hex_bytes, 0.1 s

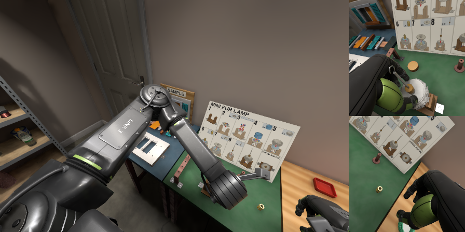R 375 465 100, -1 100 0, 40 1 92, 14, tips 15 26 124, 15 67 126, 6 44 74, -10 40 66, -21 39 59. L 177 492 238, 28 96 4, 14 0 -99, 20, tips 15 -22 125, 15 -71 125, 6 -43 74, -10 -41 66, -22 -39 60. Base. Camera 631, 0 61 80, 100 0 0

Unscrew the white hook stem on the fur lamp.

800800800800800800D94800800800800800800800800800800800800800800800800800800800800800D7D8027B580080183A801800800800800800800800800800800800800
